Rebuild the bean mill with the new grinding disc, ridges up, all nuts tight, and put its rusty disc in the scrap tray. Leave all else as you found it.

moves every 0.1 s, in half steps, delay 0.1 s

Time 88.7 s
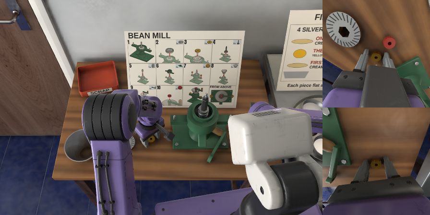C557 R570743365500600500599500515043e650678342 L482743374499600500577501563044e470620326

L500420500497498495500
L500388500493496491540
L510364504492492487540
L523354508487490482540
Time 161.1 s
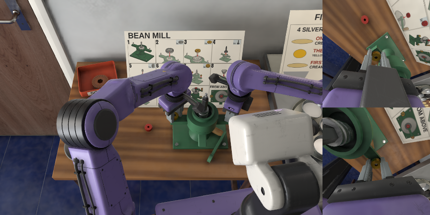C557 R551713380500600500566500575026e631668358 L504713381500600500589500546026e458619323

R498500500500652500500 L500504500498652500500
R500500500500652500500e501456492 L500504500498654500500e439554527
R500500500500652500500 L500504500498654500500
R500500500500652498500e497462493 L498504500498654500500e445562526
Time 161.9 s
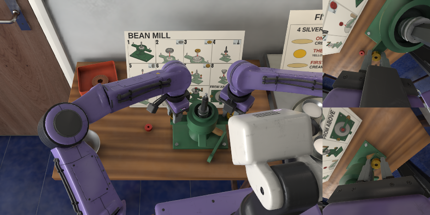C557 R551713380500600500559500419026e631653355 L504713381499600500526500403026e440637331

R500500500498652498500 L498504500498654500500
R500500500498652498500e490458488 L498504500498654500500e475562516
R500500498498654498500 L498504500498654500500
R500500498498654500500e486454486 L498504500498654500500e481560515
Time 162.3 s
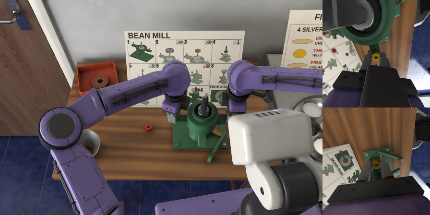C557 R551713380500600500473500404026e629645353 L504713381500600500440500420026e436647333

R500500498498654500500 L498504500498654500500
R500500498498652500500e482452483 L498504502498654500500e488560512
R500500498498652500500 L498504502500654500500
R500502498498652500500e475450478 L498504502500654500500e492560511
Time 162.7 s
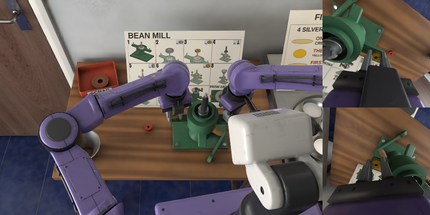C557 R551713381500600500408500461026e626636350 L504713381500600500400500497026e434656335

R500502498498652500500e471448477 L498504502500654500500
R500502498498652498500 L498504502500654500500
R500502498498652498500e462444472 L500504502500652500500e499556508
R500502498500644498500 L500504500498644500500
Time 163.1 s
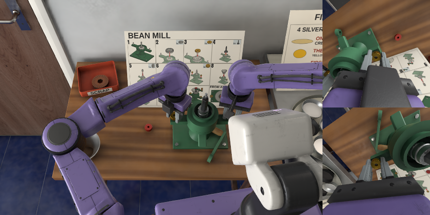C557 R551713380500600500412500548026e621627345 L504713381500600500435500576026e433665337

R500500498500602498500e471464479 L500504500498604500500
R498500498500554498500
L500504500500520500500
hold
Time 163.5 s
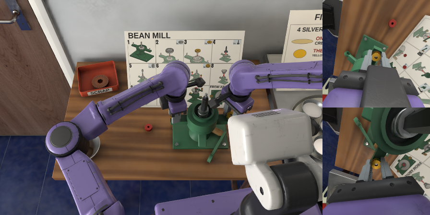C557 R551713380500600500442500582026e617622343 L504713381500600500475500597026e433669337

hold
hold
L500500500
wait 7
R498502498498448500510 L500502500500450500510
R498502498498398502508e530542525 L500504500500402500508e499466496
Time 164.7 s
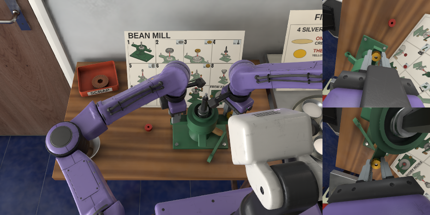C557 R551713380500600500442500581026e617623343 L504713381500600500475500597026e433668337

R498502498498360502500 L500504500500362500500
R500500500500350502500e542562531 L500500500500352500500e501452492
R500500500500348502500 L500498500500348500500
R500500500500348500500e532560527 L498498500500348500500e505450493
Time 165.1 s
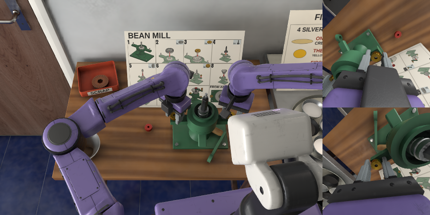C557 R551714380500600499401500517034e624632348 L504714381500600500415500552034e433660336

R500500500500348500500 L500500500500348500500
R500500500500348500500e525556522 L500500500500348500500e509448491
R500500500500348502500 L500500500500348500500
R500500500500348502500e520554517 L500498500502348502500e514448488
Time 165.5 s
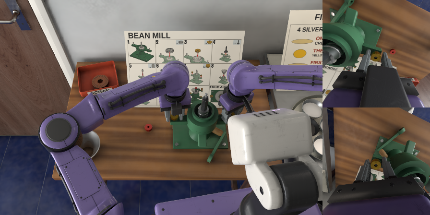C557 R551714380500600499425500434034e628641352 L504714381500600499406500465034e435651334

R500500500500348502500 L500498500502348502500
R500500500500348502500e514550514 L500498500500348500500e520448487
R500500500500348502500 L500500500500348500500
R500500500500348502500e510548514 L500500500500348500500e527446486
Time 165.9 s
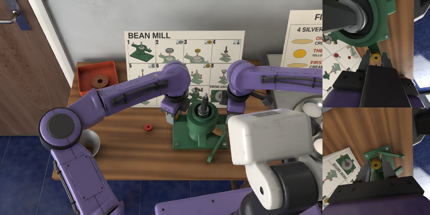C557 R551714380500600499505499400034e630650354 L504714381500600500468500405034e438642332

R500500500502348502500 L498500500500348500500
R502500500502348502500e506546511 L500498500500348500500e533446483
R500500500502348502500 L500498500500348500500
R500500500500348500500e503546509 L500498500500348500500e544448481
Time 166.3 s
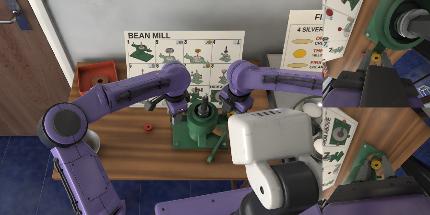C557 R551714380500600499581500442034e632657356 L504714381500600500555500416034e444632329

R500500500500348500500 L500500500500348502500
R500502500500348502500 L500500500500348500500e552450478
R500500500500348502500e501544506 L500500500502348500500
R500500500500348502500 L500498500502348500500
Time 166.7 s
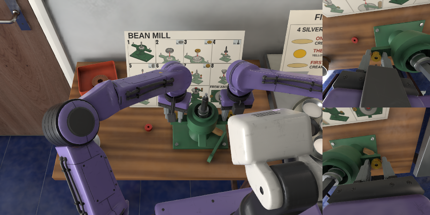C557 R551714380500600499596500528034e632664357 L504714381500600499600500491034e453623325

R500500500500348502500e497548506 L500498500500348500500e565456474
R500500500500364502465 L498498500500364500466
R500502500500446502500 L498500500500448500500
R500502500500542500500e502488498 L500500500500544500500e476514508
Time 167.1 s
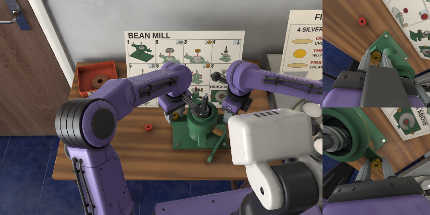C557 R551714380500600499543501590027e631671358 L504714381500600500573500568027e463617321

R498502500500616498500 L500500500500616500500
R498502500500646498500e503460494 L500500500500644500500e431546528
R500502500500654498500 L500500500500652500500
R500502500500654498500e501462494 L500500500498654500500
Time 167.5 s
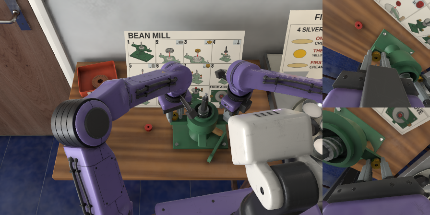C557 R551714380500600499587501550027e632665357 L504714381499600500599501515027e453623325

R500502500500654498500 L500500500498654500500
R500502500500654498500 L500500500498652500500e448558524
R500502500500652498500 L498500500498652500500
R500502500498652498500e493456493 L498500500498652500500e456562519
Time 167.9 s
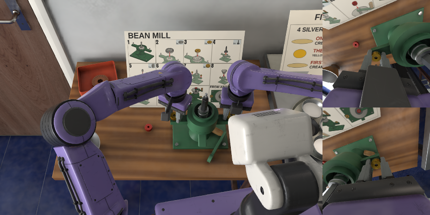C557 R551714380499600499593501463027e632657356 L504714381499600500573500431027e444632329

R500502500498652498500 L498500500498652500500
R500502498498654498500e489458492 L498500500498652500500
R500502498498652498500 L498500500498652500500e471558516
R500502498498652498500 L498500500498652500500
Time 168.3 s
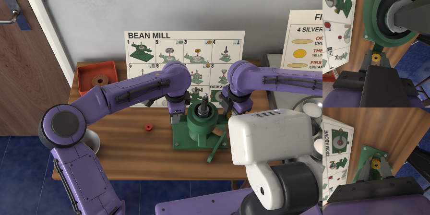C557 R551714380499600500528500404027e631650354 L504714381499600500491500400027e438642332

R500502498496652497500e484452487 L498500500498652500500e477560515
R500502498496652497500 L498500500498652500500
R500502498496652497500e482452487 L498500500498652500500
R500502498498652498500 L498500502498652500500e488556512
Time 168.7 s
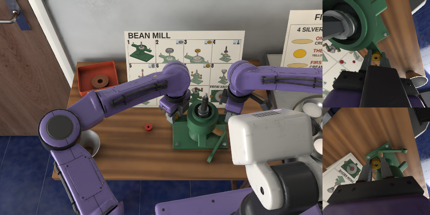C557 R551714380500600500443500418027e628641352 L504714381500600500417500445027e435651334

R500502498498654498500 L498500502498652500500
R500502498498654498500e475448480 L498500502498652500500
R500502498498652498500 L498500502500652500500
R500502498498652498500e468446475 L500500502500652500500e497556508
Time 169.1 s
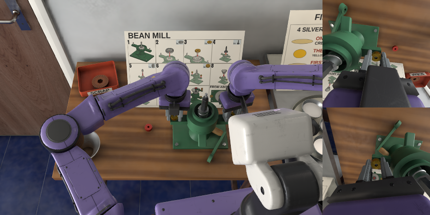C557 R551714380500600499400500494027e624633348 L504714381499600500405500530027e433660336

R500502498498652498500 L500500502500652500500
R500502498500644498500e460446471 L500500500498644500500
R500502498500602498500 L500500500500602500500
R500500498500554498500 L500500500500554500500
